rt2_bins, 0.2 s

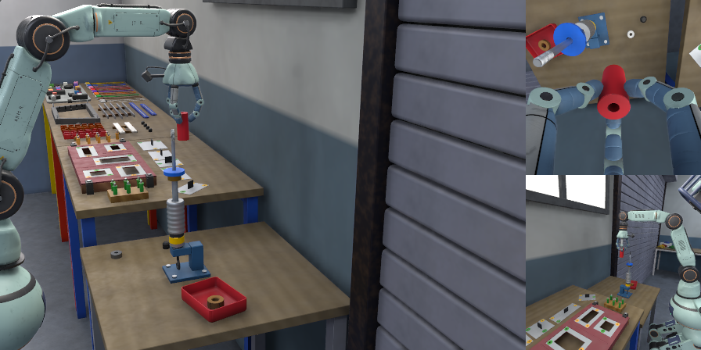R 459 -24 432, 0 0 -100, 80 60 0, 26, tips 0 -20 146, 18 10 146, -18 11 146. Base. Camera -319 -1431 753, 57 77 -29, 80 -60 0

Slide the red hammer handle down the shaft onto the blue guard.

0 112 114 158 130 129 139 235 128 128 128 128 128 128 128 128 128 128 128 128
